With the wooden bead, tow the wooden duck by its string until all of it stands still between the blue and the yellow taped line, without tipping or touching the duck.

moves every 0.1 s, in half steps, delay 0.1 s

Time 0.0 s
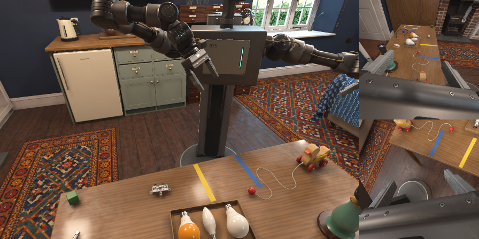C532 R528579442555580475442514420110e428517467 L641574396411531466471519594110e708576480

hold
B500500506
B500500520
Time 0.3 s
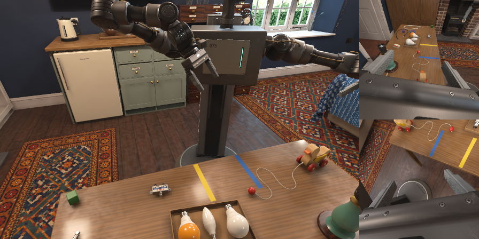C532 R528579442555580475442514420110e429517467 L641574397411531466471519594110e708576480

L501500502 B500500539
L507500503 B500500553
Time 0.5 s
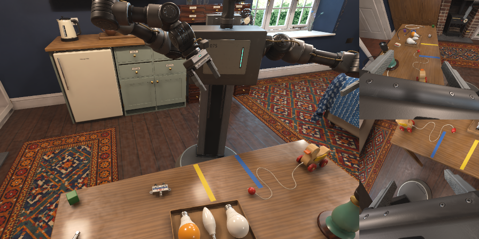C532 R532579440556580478446514417110e432517460 L648574401413531462466519592110e711576488

R506500501 B500500560
B500500557
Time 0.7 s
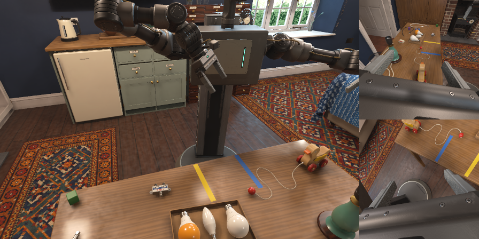C532 R542579439558580483454514412110e440517449 L661574410417531454458519589110e715576502

B500500547
B500500530
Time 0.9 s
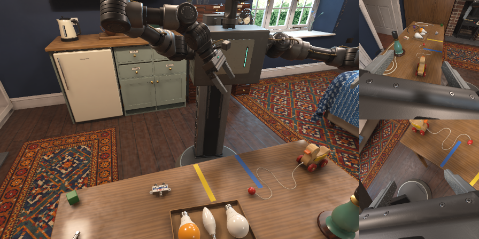C532 R549579438559580487461514409110e446516441 L670574418420531448451519585110e717576514

L494498499
R494500499 L493500497
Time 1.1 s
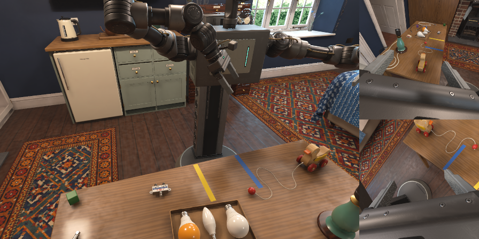C532 R551579438559580489463514408110e449516438 L672574421422531446449519584110e717576518

hold
hold
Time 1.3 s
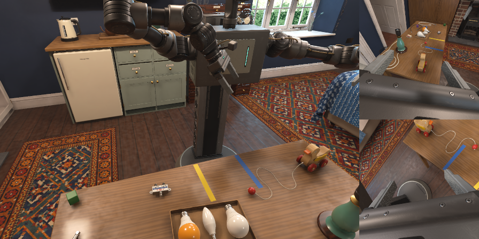C532 R550579437559580488463514408110e448517439 L671574420422531446450519584110e717576517

hold
R502506489500504500500
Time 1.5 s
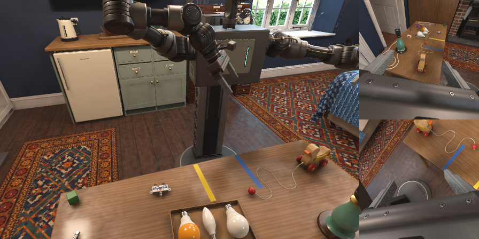C532 R550579438559580488463514408110e448517439 L671574420422531446450519584110e717576517

R502516474500508503500
R501532453501514504500
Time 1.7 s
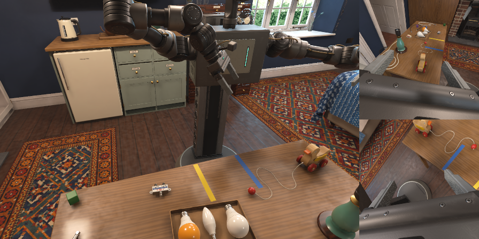C532 R551580436559580487461514409110e448517438 L672574420421531446450519584110e717576517

R503544432499520506494
R504556416499524506500
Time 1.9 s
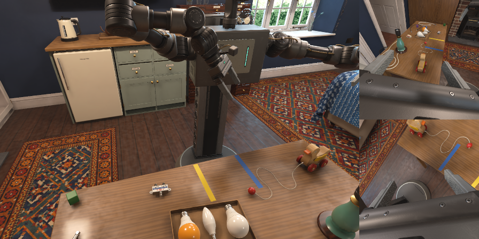C532 R551585429556581483454513412110e451520435 L671574420422531446450519584110e717576517

R505562406499528508482e541526464
R504564404499530508500e542526466
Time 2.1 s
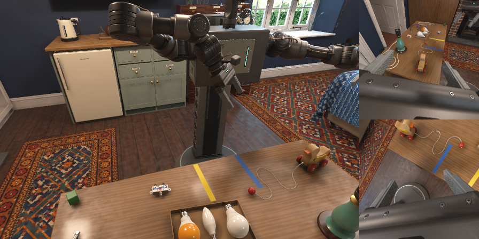C532 R551590421553582479448512416099e453522432 L671574420422531446450519584110e717576517

R504564404499530508487e546530465
R503566407497528507500e545534466
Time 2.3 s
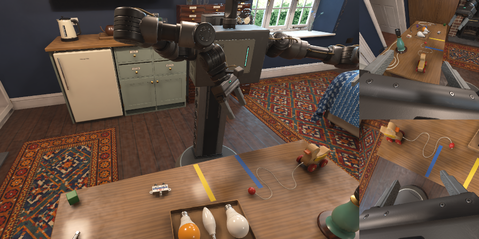C532 R552599409546584473436510423079e460526427 L671574420422531446450519584110e717576517

R503566407497530507489
R503566407499530508500
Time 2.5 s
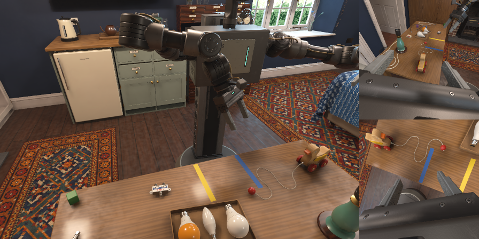C532 R553606399541585468429508430068e465530423 L671574420422531446450519584110e717576517

R504566409499530508488
R505570411499530508500
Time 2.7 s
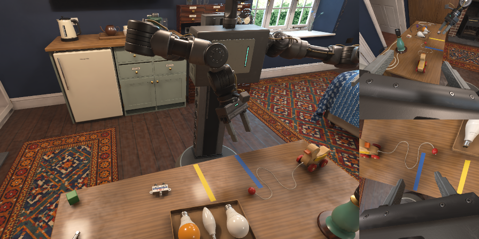C532 R553613390535587464422506438056e471534420 L671574420422531446450519584110e717576517

R508570414497528507494
R506568422497526507500
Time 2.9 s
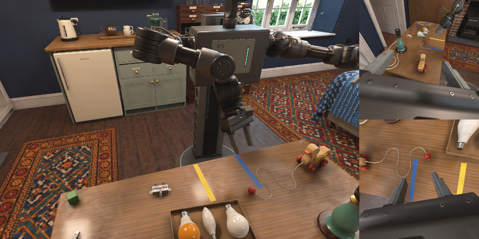C532 R554620380528587461416503447050e477539417 L671574420422531446450519584110e717576517

R507562434499524506500e557534484
R505546455498518504500e546524489
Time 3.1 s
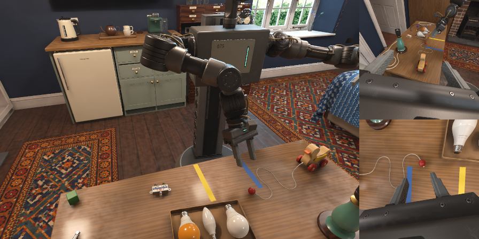C532 R554627373523588459411501454050e483543416 L671574420422531446450519584110e717576517

R505528472497512502500e530518494
R502514489498506501500
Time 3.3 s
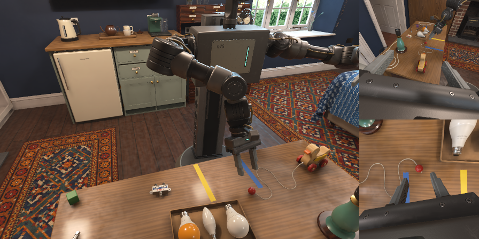C532 R555631370520588457409500458050e487545415 L672574420422531446450519584110e717576517

R500504497
hold
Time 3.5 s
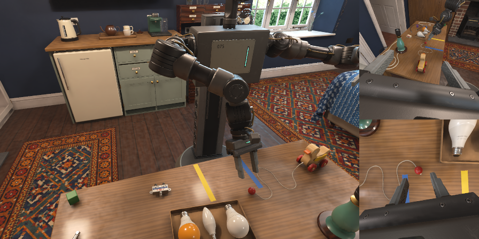C532 R555631370519588457409500459050e487546415 L671574420422531446450519584110e717576517

hold
R502506496
R504516492
